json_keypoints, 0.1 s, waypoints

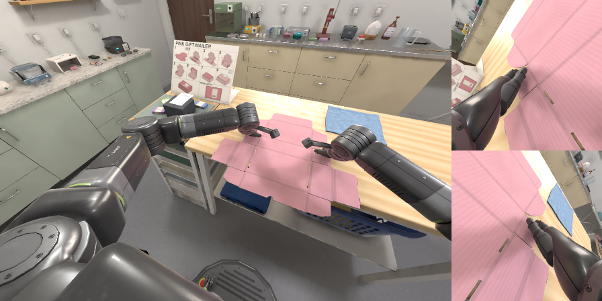R 566 -163 854, -14 -19 -97, 99 0 -14, 29, tips 56 104 74, 27 143 97, 4 152 104, -18 145 98, -40 123 85. L 570 169 855, -14 19 -97, -99 1 15, 29, tips 56 -104 74, 27 -143 96, 5 -152 104, -18 -145 97, -40 -123 85. Base. Head 24 44. Camera 98 34 1354, 61 29 -74, 41 -91 -3
{"right": {"points": [583.3, -139.5, 970.9, 542.4, -162.8, 857.9, 590.5, -162.9, 851.0], "thumb": [55.7, 104.1, 74.2], "index": [26.7, 143.4, 96.9], "middle": [4.2, 152.0, 103.6], "ring": [-18.0, 144.9, 97.6], "little": [-39.9, 122.5, 84.9]}, "left": {"points": [586.8, 146.0, 971.3, 545.8, 168.9, 858.2, 593.9, 168.5, 851.2], "thumb": [55.8, -103.9, 74.4], "index": [26.9, -143.4, 96.3], "middle": [5.1, -151.6, 103.8], "ring": [-17.5, -145.1, 97.3], "little": [-40.3, -123.0, 84.8]}, "base": [0.0, 0.0, 0.000], "head": [0.420, 0.769]}

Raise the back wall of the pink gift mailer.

{"right": {"points": [567.9, -122.8, 989.3, 531.9, -146.5, 874.8, 579.4, -144.1, 869.3], "thumb": [55.4, 104.0, 74.1], "index": [26.8, 143.4, 97.0], "middle": [5.1, 152.1, 102.6], "little": [-40.0, 122.5, 84.9]}, "left": {"points": [593.4, 162.9, 989.1, 557.2, 185.0, 874.4, 604.4, 182.1, 868.8], "thumb": [55.8, -104.3, 74.5], "index": [26.8, -144.4, 96.3], "middle": [5.1, -151.9, 103.6], "ring": [-18.1, -145.0, 97.2], "little": [-40.3, -122.9, 84.8]}, "base": [0.0, -0.5, 0.000], "head": [0.417, 0.767]}
